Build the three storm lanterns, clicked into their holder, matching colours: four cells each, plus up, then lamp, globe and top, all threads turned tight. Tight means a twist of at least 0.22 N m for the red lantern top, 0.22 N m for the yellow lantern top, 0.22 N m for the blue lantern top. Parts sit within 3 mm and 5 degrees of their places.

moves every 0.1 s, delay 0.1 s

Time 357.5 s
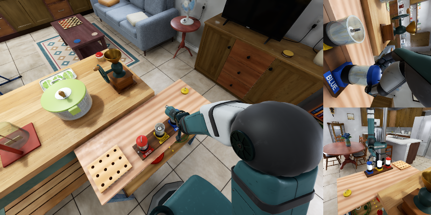C556 R512666349533585542424498565051t515515624i524580625m507580625e531544268 E550557

R503497505481540530500t503524495i499487498m500487497
R504498504486543531500t502516498i499491499m500491499
R505499501492543532500t502511499i498493499m500494500
R506500499498543533500t503508499i498495499m500496500
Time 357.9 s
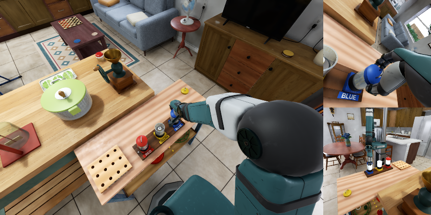C556 R512666349504600504472498596048t514516624i525579626m506578624e533544269 E550557

R505501498504541535500t503507499i499496499m501497500
R505502497508538536500t502505500i500498500m501498500
R505502496509528529500t500502500i500499500m500499500
R504502497508517520500t499500500i500501500m499501500
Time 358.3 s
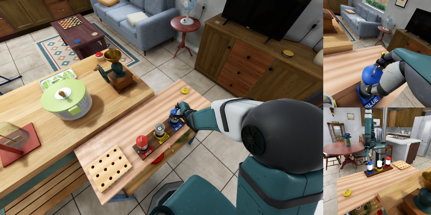C556 R513666349459589518534497594050t515514624i524580625m506578625e535544270 E550557

R502501499505508510500t500498500i500503500m499503500
Rt500496500i500505500m500505500
R500500500t501494500i500506500m500506500
Rt502495500i500502500m501504500
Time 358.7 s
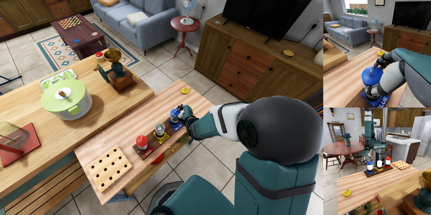C556 R513666349447578532549498587056t513512624i524583625m506581625e535546272 E550557

Rt501498500
R500500500500499499500t501500500
R499499501497495493500t500501500
R498498502493488486500
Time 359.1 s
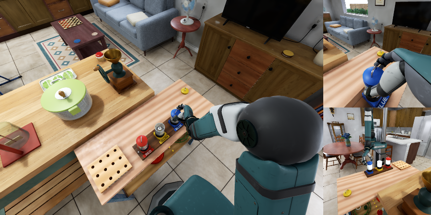C556 R513666349448580530548498588062t515508624i524585625m506585625e535546272 E550557

R496498503491478475500t500501500
R495497504491467467500
R495497503495461465500
R495498500499458466500
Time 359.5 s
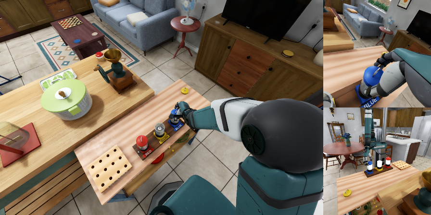C556 R512666350472596508517497598062t515508624i524585625m506585625e535544269 E550557

R494500498505457467500
R494501497511457469500
R496502496517458470500
R496502495521462471500t500505500i500495500m500495500
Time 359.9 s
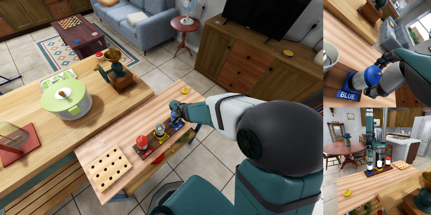C556 R512666349517598512453497588062t515508624i524585625m506585625e532544268 E550557

R498502495520472478500
R499502496514484487500i500495500
R500501499502497498500t501514498i499494499m500494499
R500499502491509508500t502531493i498486498m500487497
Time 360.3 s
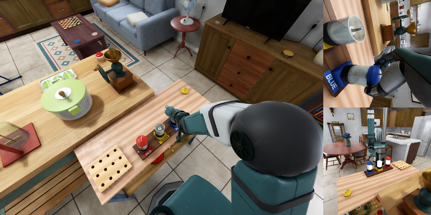C556 R512666349534580549420498559053t515512624i524581625m506580625e530544269 E550557

R502497505483523519500t504541488i498480497m499481495
R503497505479534526500t503532492i498484498m499486496
R503497505481540530500t503526494i499485498m499486497
R504498503486543531500t503518497i499490498m500490498
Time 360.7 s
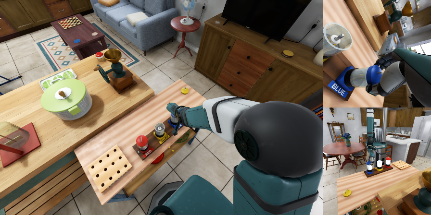C556 R512666349523595520442497582048t514516624i524579626m506579625e532544268 E550557

R505499501492543532500t503512498i499493499m501493499
R506501499497543533500t503509499i499496499m501495500
R506502498504541535500t502507500i499497500m501496500
R505503497508537535500t501505500i499498500m500498500
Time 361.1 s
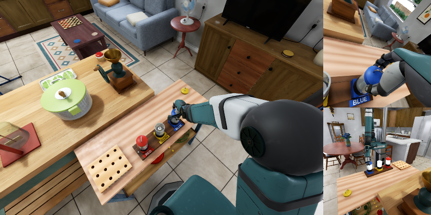C556 R512666350475597506513497599049t515515624i524578625m506579625e535544269 E550557

R505502496509528529500t500502500i500499500m500499500
R503502497508516519500t499500500i500501500m500501500
R501501499502503504500t500497500i500503500m500503500
R499499501495491489500t500496500i500505500m500505500
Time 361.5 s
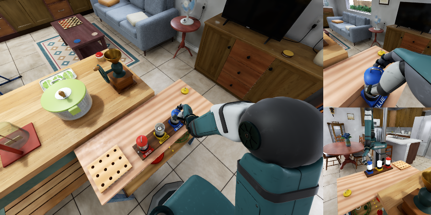C556 R513666349449581529547498588051t515514624i525579626m506580625e535546272 E550557

R496497503491478475500t500494500i500506500m500507500
R495497504491467467500t500496500m500503500
R495498503495461465500t500498500i499501500
R494499501500458466500t501500500
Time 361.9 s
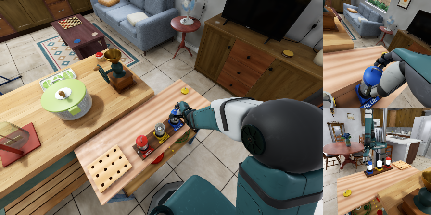C556 R512666350472596508517497598062t515508624i525585626m506586625e535544269 E550557

R494499499505456467500
R495500497511457469500
R496501495517458470500
R496502494521462471500t500505500i500496500m500495500
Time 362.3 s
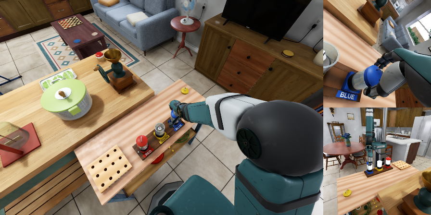C556 R512666349517598512453497588062t515508624i524585626m506585625e532544268 E550557

R497502495520472478500
R498502496514484487500t500505500i500496500m500495500
R500501499502497498500t500513499i500494499m500494499
R501499502491509508500t502529494i499486498m500487497
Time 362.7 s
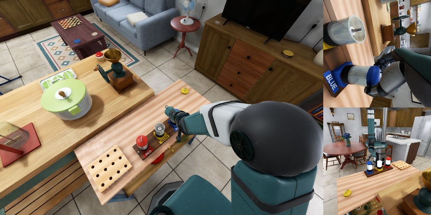C556 R512666349534581548420498560054t515512624i524581626m506581625e530544269 E550557

R502498505483523519500t503537490i499482497m499483495
R503497506479534526500t503528493i499487498m499487497
R504497505481540530500t503519497i499491499m499491499
R504499503486543531500t503511499i499495500m500495500
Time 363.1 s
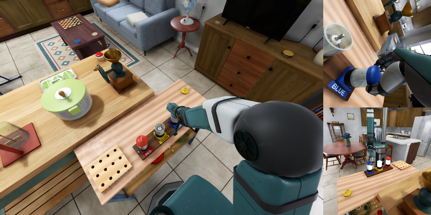C556 R512666349523595520442497582048t514516624i524579625m506579624e532544268 E550557

R504500501492543532500t503503500i500499500m500499501
R505501500497543533500t502497500i500502500m500502501
R506501498503542535500
R506502496508538536500t501499500
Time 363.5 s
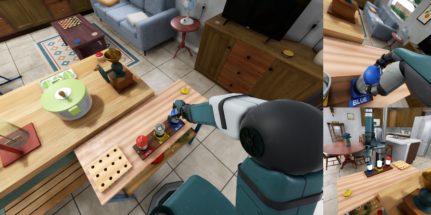C556 R512666350481598504505497600051t515514624i524580626m506580625e534544269 E550557

R505503496510527529500t500501500i500499500m500499500
R503503497508517519500i500500501m500499500
R502501499505508510500t500499500i500502500m500502500
Rt500496500i500505500m500505500
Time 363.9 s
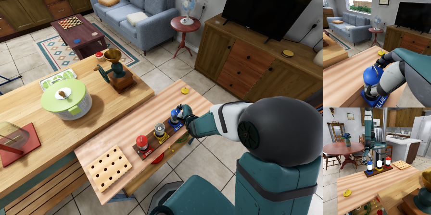C556 R513666349448580529547498588054t515512624i524581626m506581626e535546272 E550557

Rt500495500m500503500
Rt500497500i500502500
R500500500499499499500t500499500
R499499501496495493500
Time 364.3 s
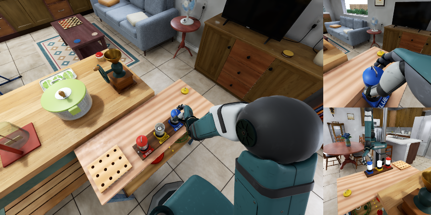C556 R513666349447578532549498587062t515508624i524586626m506585626e535546273 E550557

R498498502493488486500t500501500
R496497503491477475500
R495497504491467467500
R494497503495461465500
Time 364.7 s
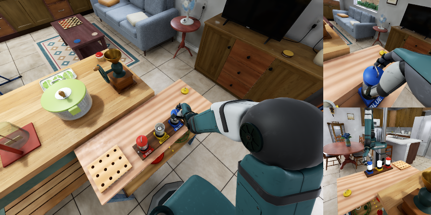C556 R513666350466593512524497597062t515509624i524585626m506585626e535544269 E550557

R494499501500458466500
R494500499505457468500
R495500497511457469500
R496501495517458470500
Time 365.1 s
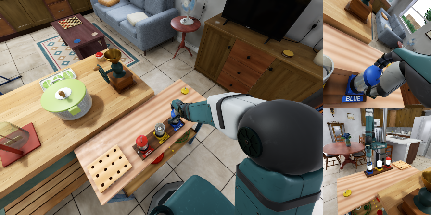C556 R512666350507600505468497595061t515509624i524585626m506585626e533544269 E550557

R496502494521462471500t500505500i500497500m500495500
R498503495520472478500
R499502496514484487500i500497500
R500500499502497498500t500502500i500496500
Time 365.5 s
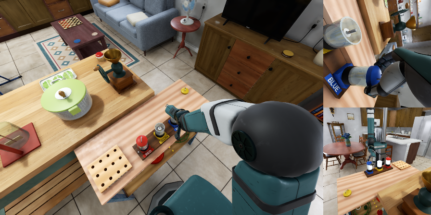C556 R512666349533584543423498563055t515512624i524583626m506581626e531544269 E550557

R500499502491509508500t500507500m500496499
R502498505483523519500t501523496i499490499m500488497
R503497506479534526500t503535491i498484497m500483495
R504497505481540530500t503527494i499488498m500487497
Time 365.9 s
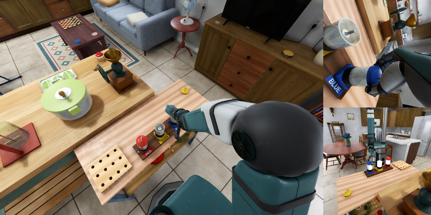C556 R512666349529590531431497573050t514515624i524580626m506579625e531544268 E550557

R505498503486543531500t503518497i499493499m500491498
R505499501492543532500t503512498i500496499m499494499
R505501499497543533500t503508499i500498500m499496500
R505502497503541535500t502505500i500499500m499497500
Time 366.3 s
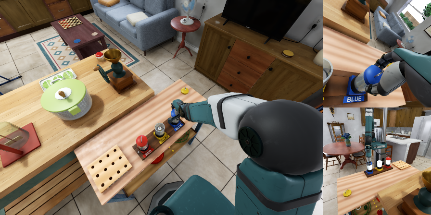C556 R512666350493600502489497599049t515515624i523580626m507579625e534544269 E550557

R505503496508538535500t501503500i500499500m500498500
R505503497509527529500t500501500i500499500m500499500
R503502497508516519500t500499500i500501500m500501500
R500500499502503504500t500498500i500503500m500503500
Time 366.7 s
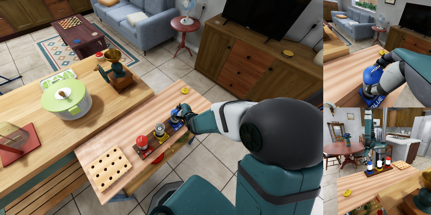C556 R513666349452584524542498591051t515514625i524581626m506579625e535545271 E550557

R499499502495491489500t500496500i500505500m500505500
R497498503491478475500t500495500m500505500
R495497504491467467500i500501500m500502500
R494497503495460465500
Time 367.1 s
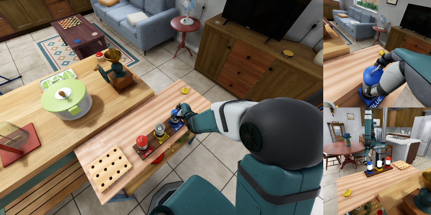C556 R513667349461591516531497595059t515510625i524585626m506584625e535545270 E550557

R494498501500457466500
R494499499505457468500
R495500497511457469500
R496502495517458470500
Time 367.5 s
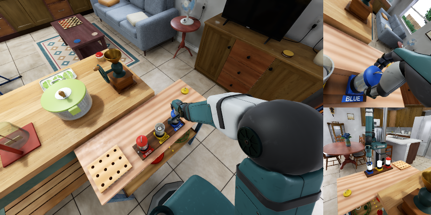C556 R512666350507600505468497595061t515508625i524585626m506585625e533544269 E550557

R496503494521462472500t500505500i500496500m500495500
R498503495520472478500
R499502496514484486500t500505500i500496500
R500500499502497498500t501509499i500496499m500496499
